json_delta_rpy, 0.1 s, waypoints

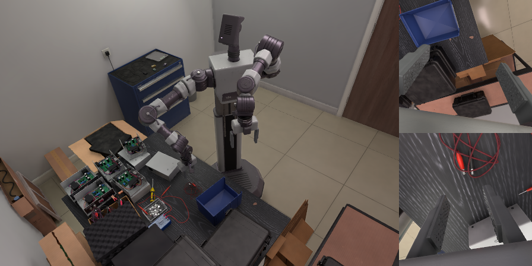R 335 -367 827, 0 0 -100, 45 -89 0, 50. L 508 -80 1207, 0 0 -100, 0 100 0, 104. Camera 1339 -362 2102, -73 7 -68, 18 98 -9

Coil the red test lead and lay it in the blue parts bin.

{"right": {"position": {"x": -11.8, "y": -3.9, "z": -51.9}, "rotation": {"roll": -0.1, "pitch": 0.1, "yaw": -0.4}, "grip": 0.16}, "left": {"position": {"x": 0.4, "y": 0.5, "z": -0.4}, "rotation": {"roll": -0.1, "pitch": -0.1, "yaw": 0.0}}}
